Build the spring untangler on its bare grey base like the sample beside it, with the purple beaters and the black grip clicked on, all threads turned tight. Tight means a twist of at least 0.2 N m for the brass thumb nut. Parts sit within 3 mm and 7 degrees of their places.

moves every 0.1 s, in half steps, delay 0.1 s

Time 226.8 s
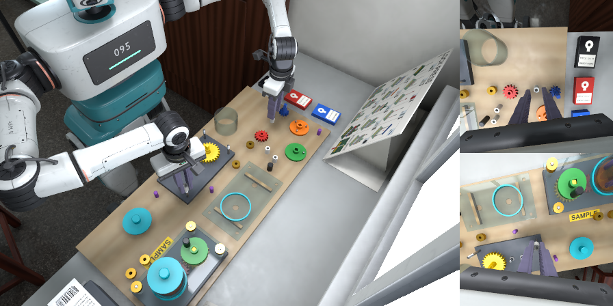C556 R467704360500600500416500445014e402630322 L534711437500600500550500587030e522632510

L500500500
hold
R500502500 L500500500
R500512500 L498508499
R500526500 L498516499
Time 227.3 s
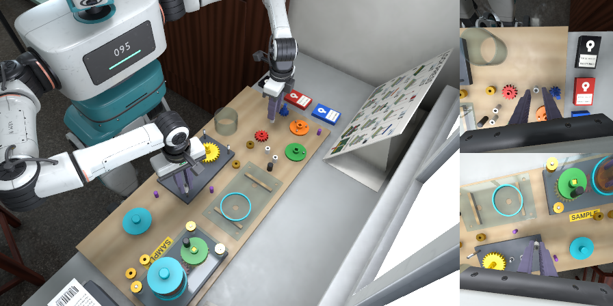C556 R467705360501600500416500445014e402630322 L534712437500600500549500587030e522632510

R500532500 L498520499
R500530500 L500520500
R500528500 L500516500
R500524500 L500514500
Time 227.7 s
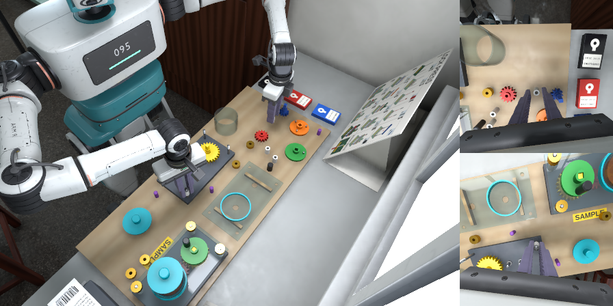C556 R467712360500600500416500445014e403633322 L534716437500600500549500587030e523634510

R500518500 L500512500
R501512498 L500510500
R500506500
R500502500
